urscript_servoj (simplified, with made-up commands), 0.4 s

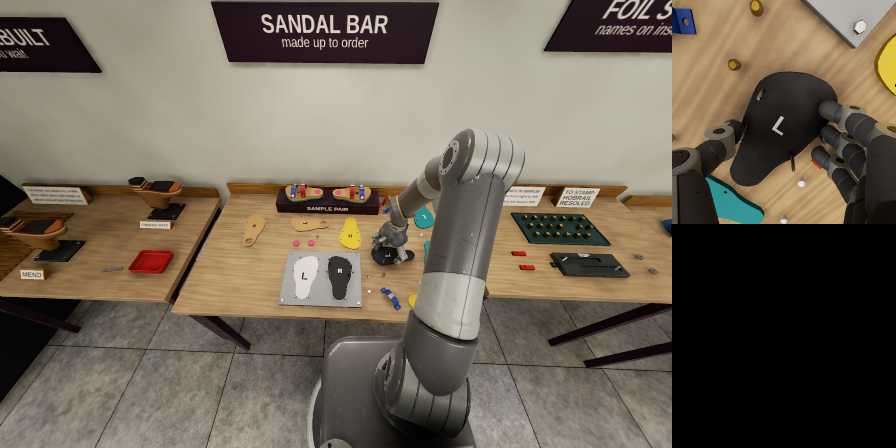R joints 19 43 12 109 -25 33 -35, 564 -84 873, 0 0 -100, 86 50 0, 88, tips 0 -58 176, 30 47 178, 0 53 178, -30 46 178. Torso joints 835. Base. Camera 18 155 1701, 65 -1 -76, -1 -100 0
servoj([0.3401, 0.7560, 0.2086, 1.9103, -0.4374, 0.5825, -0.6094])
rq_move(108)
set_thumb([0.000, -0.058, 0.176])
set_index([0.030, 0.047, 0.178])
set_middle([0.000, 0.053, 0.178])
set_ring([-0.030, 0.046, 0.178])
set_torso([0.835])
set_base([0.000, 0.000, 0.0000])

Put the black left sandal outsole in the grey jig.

servoj([0.1914, 0.6218, 0.1671, 1.9793, -0.3443, 0.6409, -0.3267])
rq_move(134)
set_thumb([0.000, -0.056, 0.176])
set_index([0.030, 0.045, 0.178])
set_middle([0.000, 0.049, 0.178])
set_ring([-0.030, 0.047, 0.178])
set_base([0.000, 0.000, -0.0001])
